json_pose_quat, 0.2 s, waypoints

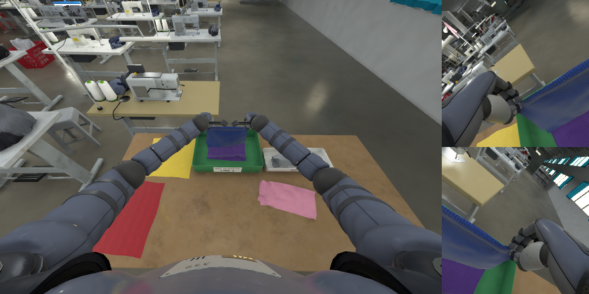R 719 -147 205, 24 0 -97, 97 1 24, 0, tips 15 45 122, 21 58 125, 4 57 124, -12 54 122, -27 56 110. L 720 70 204, 24 0 -97, -97 0 -24, 0, tips 16 -44 122, 20 -57 125, 4 -54 124, -12 -52 122, -28 -54 110. Base. Head 0 52. Camera 126 0 785, 61 0 -79, 0 -100 0
{"right": {"position": [0.719, -0.147, 0.205], "rotation": [0.087, 0.700, 0.704, 0.086], "gripper": 0.000, "thumb": [0.015, 0.045, 0.122], "index": [0.021, 0.058, 0.125], "middle": [0.004, 0.057, 0.124], "ring": [-0.012, 0.054, 0.122], "little": [-0.027, 0.056, 0.110]}, "left": {"position": [0.720, 0.070, 0.204], "rotation": [0.086, -0.703, 0.701, -0.085], "gripper": 0.000, "thumb": [0.016, -0.044, 0.122], "index": [0.020, -0.057, 0.125], "middle": [0.004, -0.054, 0.124], "ring": [-0.012, -0.052, 0.122], "little": [-0.028, -0.054, 0.110]}, "base": [0.000, 0.000, 0.000], "head": [-0.002, 0.909]}

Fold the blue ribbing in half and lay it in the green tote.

{"right": {"position": [0.700, -0.147, 0.218], "rotation": [0.078, 0.701, 0.705, 0.077], "thumb": [0.017, 0.057, 0.117], "index": [0.020, 0.048, 0.122], "middle": [0.004, 0.056, 0.123], "ring": [-0.012, 0.055, 0.122]}, "left": {"position": [0.702, 0.070, 0.218], "rotation": [0.077, -0.704, 0.702, -0.076], "thumb": [0.017, -0.057, 0.116], "index": [0.020, -0.046, 0.121], "middle": [0.004, -0.052, 0.123]}}
